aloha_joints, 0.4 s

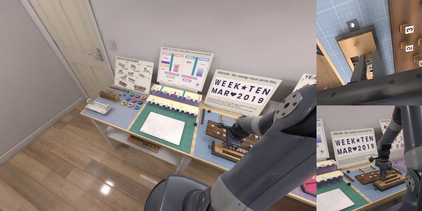R joints 17 32 106 0 42 75, 416 -108 49, 0 0 -100, 100 -2 0, 14. Torso joints 465. Base. Camera 16 181 686, 65 24 -72, 35 -94 0
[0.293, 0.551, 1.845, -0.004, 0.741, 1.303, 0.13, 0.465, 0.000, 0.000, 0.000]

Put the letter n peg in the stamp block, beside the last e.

[0.292, 0.565, 1.846, -0.004, 0.726, 1.304, 0.00, 0.465, 0.000, 0.000, 0.000]
